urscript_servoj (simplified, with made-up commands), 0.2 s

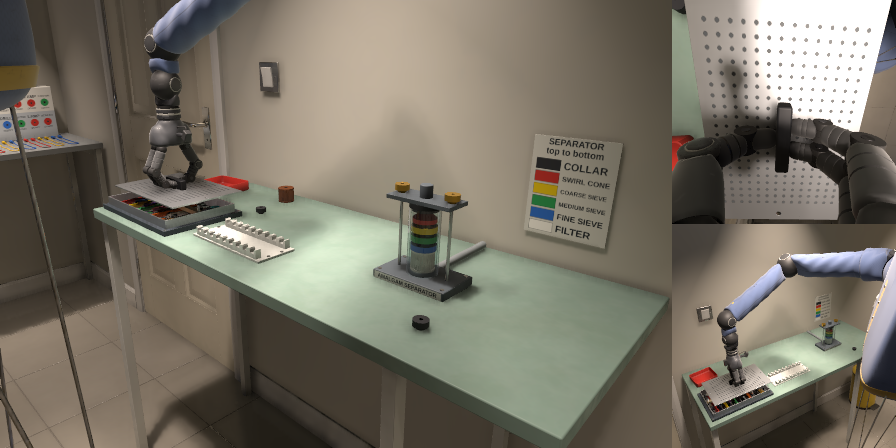R joints 84 20 -113 85 -65 -3 13, 788 -53 925, -2 0 -100, -79 61 1, 10, tips 0 -18 158, 15 15 160, -15 15 160. Torso joints 932. Base. Camera -481 -652 1267, 94 12 -32, 13 -99 0
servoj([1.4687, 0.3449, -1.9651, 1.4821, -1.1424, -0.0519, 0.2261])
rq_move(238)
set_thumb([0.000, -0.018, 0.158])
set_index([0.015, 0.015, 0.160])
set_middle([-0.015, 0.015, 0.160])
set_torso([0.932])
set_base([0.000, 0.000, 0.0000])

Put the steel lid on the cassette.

servoj([1.4629, 0.3167, -1.9635, 1.4622, -1.1370, -0.0540, 0.2356])
rq_move(255)
set_thumb([0.000, -0.006, 0.152])
set_index([0.015, 0.004, 0.154])
set_middle([-0.015, 0.005, 0.155])
set_base([0.000, 0.000, 0.0001])
